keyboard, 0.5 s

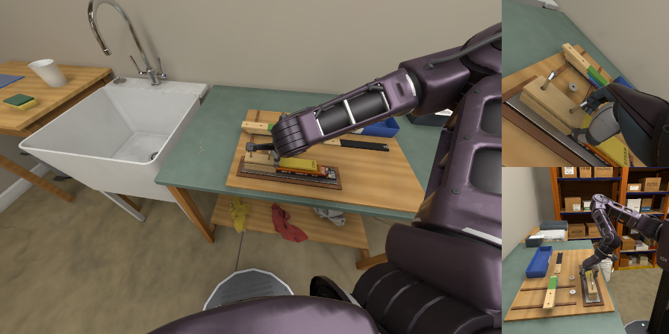R 78 388 336, 0 100 0, 16 0 99, 29, tips 13 18 104, 20 59 106, 5 60 105, -8 34 49, -18 33 45. Base. Camera 1305, 0 78 62, 100 0 0

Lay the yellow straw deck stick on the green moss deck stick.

> r26 x15 little 0 1 -1
